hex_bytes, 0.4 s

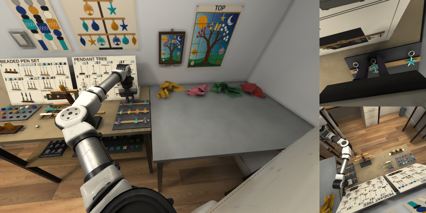R -203 465 590, 0 100 0, 100 0 9, 24. Base. Camera 483, 0 66 75, 100 0 0

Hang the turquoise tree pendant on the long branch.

8017FD7D5807801801FF8800800800
